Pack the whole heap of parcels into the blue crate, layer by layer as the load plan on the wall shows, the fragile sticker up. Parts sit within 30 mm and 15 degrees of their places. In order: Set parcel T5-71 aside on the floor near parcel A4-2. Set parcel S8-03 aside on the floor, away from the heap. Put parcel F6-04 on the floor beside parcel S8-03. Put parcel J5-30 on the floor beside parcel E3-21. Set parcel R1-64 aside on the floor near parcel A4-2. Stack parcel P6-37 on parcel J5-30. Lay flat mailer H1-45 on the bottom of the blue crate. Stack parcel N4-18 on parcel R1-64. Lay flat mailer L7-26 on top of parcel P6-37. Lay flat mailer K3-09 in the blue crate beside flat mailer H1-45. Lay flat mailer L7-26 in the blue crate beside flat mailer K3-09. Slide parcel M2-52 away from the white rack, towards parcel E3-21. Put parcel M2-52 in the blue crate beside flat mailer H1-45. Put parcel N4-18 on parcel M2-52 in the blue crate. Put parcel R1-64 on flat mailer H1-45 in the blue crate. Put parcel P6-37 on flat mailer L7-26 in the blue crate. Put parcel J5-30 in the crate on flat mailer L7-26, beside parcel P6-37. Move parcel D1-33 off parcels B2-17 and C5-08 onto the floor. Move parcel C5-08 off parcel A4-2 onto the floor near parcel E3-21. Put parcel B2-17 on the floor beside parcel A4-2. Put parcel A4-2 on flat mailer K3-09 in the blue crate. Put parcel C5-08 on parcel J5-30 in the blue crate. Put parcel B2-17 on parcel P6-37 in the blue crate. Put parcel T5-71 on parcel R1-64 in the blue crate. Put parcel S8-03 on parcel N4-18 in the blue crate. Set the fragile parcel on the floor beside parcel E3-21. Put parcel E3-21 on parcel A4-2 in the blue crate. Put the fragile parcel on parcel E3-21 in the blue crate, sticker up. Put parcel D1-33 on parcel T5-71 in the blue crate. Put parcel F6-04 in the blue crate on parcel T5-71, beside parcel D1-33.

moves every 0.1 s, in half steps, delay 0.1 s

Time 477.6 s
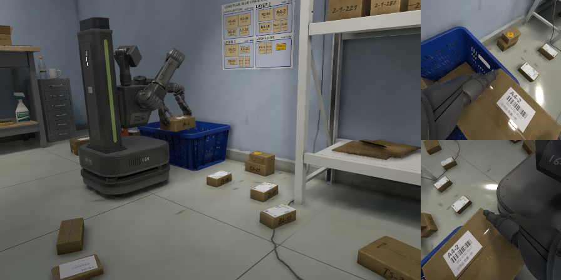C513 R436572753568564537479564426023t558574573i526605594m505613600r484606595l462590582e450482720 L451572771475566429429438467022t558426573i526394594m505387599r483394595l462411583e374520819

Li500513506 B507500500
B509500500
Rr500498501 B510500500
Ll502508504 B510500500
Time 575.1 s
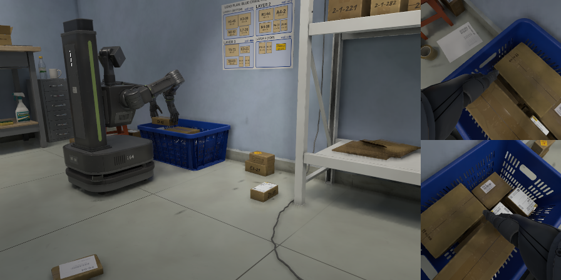C513 R422583827454570555564569466022t558574573i526604595m504612601r483605596l462589583e445513741 L402583844561569462541431441022t558426573i527395595m505388601r483395596l463412583e311523834

R483622512m501500500e499592528 L502622499m499502500
R488626508i499490505e501602523 L506628494
R489616506 L506616492
R489600506l503492504 L505600490
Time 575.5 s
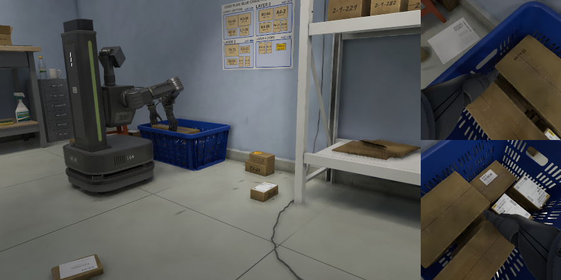C513 R420600829456570557563569465022t558574573i526604595m505612600r483605596l462589583e444525746 L401600847560569460540431440022t558426573i526395595m504389600r483395596l462411583e312531835

R489580506r501498501 L507580489m500501501
R491564505 L507566489
R491552505r500498500e494554506 L507552489
R491542505e497552503 L508542491
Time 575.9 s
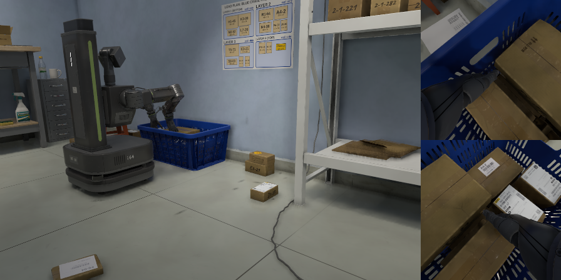C513 R420614829456569557563569465022t558574573i526604595m505612600r483605596l463589583e444535748 L400614847560569460540431440022t558426573i526395595m504388600r483395596l462411583e315537835

R491528505 L507528489r501502501
Rr500499501l502493504 Lm501501501
R492504507i498491504 Li498513506
hold
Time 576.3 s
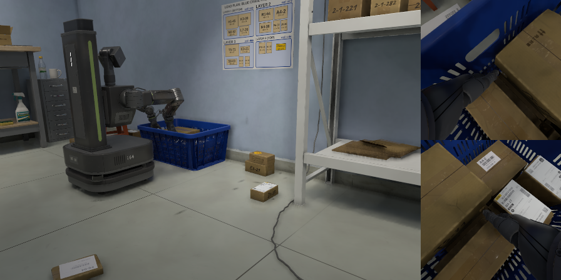C513 R420620829456569557563569465022t558574573i526604595m505612600r483605595l463589583e444540748 L400619847561569460540431440021t558426573i526395595m504388600r483395596l462411583e316540835

Rr500499501 L508500491l502505503
Rm499500500l502492504 Lm500500501
Ri499495503m499504497r500502499l501495503 Li498509505m500497498r500498499l501502502
R493496504i500495503r500503498l501496502 Li498508504m500496498r500497498l501501501
Ri500496503r500503498l501497502 L504498494i498507504m500496497r499497498l500501501
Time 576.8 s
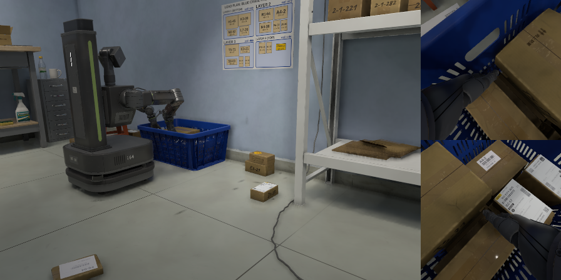C513 R420620829456569557563569465022t558574573i526605594m504613600r483606595l462589583e444541748 L400620847561569460540431440022t558426573i526395595m505387600r483394596l462411583e317540835

R498496501i501499501m500504497r499505497l501499501 L501498497i499504503m500495496r499495496l500499499
R500498500i500497502m500501499r500502499l501498501 L497498499m500498498r499497498
R504498499i501502499m500505496r499505496l500502499 L496498501i500500501m500495496r499495496l499496497
R503498497i501501499m500502499r500501499l500501499 L494498502i500502501m500499499r500499499l500498499
